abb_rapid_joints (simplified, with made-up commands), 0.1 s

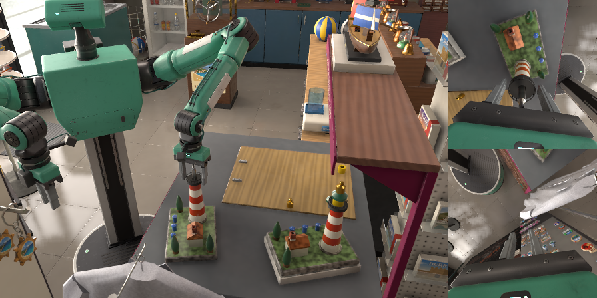R joints 122 34 -118 90 -63 81 109, 631 -199 337, 0 1 -100, 88 48 1, 28. L joints -53 142 42 115 109 -59 11, 526 222 205, 1 0 -100, -75 -66 -1, 67. Torso joints 677. Base. Camera 1501 -84 954, -78 33 -53, 41 91 -2
T_ROB_R: MoveAbsJ [122.3,34.2,-118.4,90.2,-63.4,81.3,108.7], v10, fine, tool0;
T_ROB_R: g_MoveTo 27.9;
T_ROB_L: MoveAbsJ [-52.8,142.1,41.6,114.6,108.9,-58.9,10.6], v10, fine, tool0;
T_ROB_L: g_MoveTo 67.5;
Set_torso [676.6];
Set_base [0.0,0.0,0.0];

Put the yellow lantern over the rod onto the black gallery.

T_ROB_R: MoveAbsJ [122.3,34.3,-118.4,90.3,-63.4,81.3,108.7], v10, fine, tool0;
T_ROB_L: MoveAbsJ [-51.1,141.7,42.3,114.6,110.6,-60.6,9.8], v80, fine, tool0;
Set_base [0.0,0.1,0.0];
